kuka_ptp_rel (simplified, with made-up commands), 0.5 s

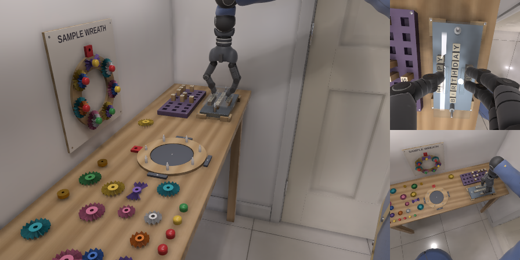R joints 122 52 -127 93 -77 18 -71, 790 -487 77, 0 0 -100, -95 -30 0, 39, tips 0 -32 176, 15 30 178, -15 30 178. Torso joints 509. Base. Camera 218 540 478, 51 -74 -45, -83 -56 0

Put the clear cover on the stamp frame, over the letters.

PTP_REL {A1 -0.41, A2 0.16, A3 -0.02, A4 0.09, A5 0.35, A6 -0.34, A7 0.04}
GRIP(24.4)
